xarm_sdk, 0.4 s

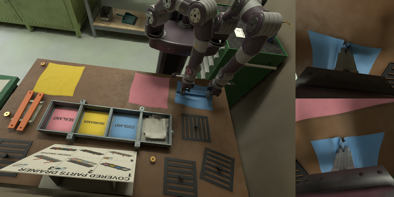R 309 38 15, 0 1 -100, -100 6 0, 3. L 317 214 15, 0 0 -100, 100 -5 0, 3. Base. Camera 890 -208 812, -53 2 -85, -9 99 8
right.set_servo_cartesian([309.4, 38.1, 15.3, 180.0, 0.6, -93.3])
right.set_gripper_position(27)
left.set_servo_cartesian([317.4, 213.9, 15.2, 179.9, 0.0, 87.0])
left.set_gripper_position(30)
base.move(0.0, 0.0, 0.0)

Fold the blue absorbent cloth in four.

right.set_servo_cartesian([309.1, 37.6, 43.4, 180.2, 0.1, -92.6])
right.set_gripper_position(17)
left.set_servo_cartesian([316.3, 214.1, 43.9, 179.9, 0.1, 87.5])
left.set_gripper_position(25)
base.move(0.0, 0.1, 0.0)
